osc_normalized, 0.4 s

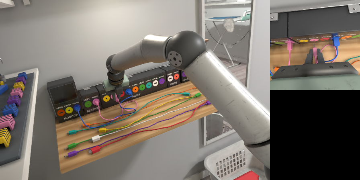R 747 -10 66, 47 -16 -87, -33 -94 0, 14. Base. Camera -17 473 482, 72 -57 -40, -66 -73 -15

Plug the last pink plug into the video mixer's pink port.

[0.114, -0.037, 0.006, 0.000, 0.000, 0.000, 1.00, 0.000, 0.000, 0.000]
